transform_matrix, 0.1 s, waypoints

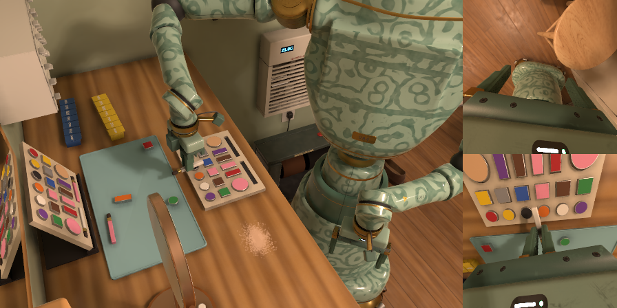R 354 -408 861, 0 -1 -100, 61 79 -1, 9. L 346 59 686, 0 0 -100, 0 -100 0, 110. Base. Camera 1029 -32 1651, -67 -25 -70, -36 93 1
right matrix: -0.792 0.610 0.001 0.354 0.610 0.792 -0.010 -0.408 -0.007 -0.007 -1.000 0.861; gripper: 0.009
left matrix: 1.000 0.001 -0.002 0.346 0.001 -1.000 0.001 0.059 -0.002 -0.001 -1.000 0.686; gripper: 0.110
base: 0.000 0.000 0.000

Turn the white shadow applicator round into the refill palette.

right matrix: -0.979 0.202 -0.009 0.322 0.202 0.979 -0.005 -0.348 0.008 -0.007 -1.000 0.856; gripper: 0.006
left matrix: 1.000 0.000 -0.001 0.346 0.000 -1.000 0.001 0.059 -0.001 -0.001 -1.000 0.687
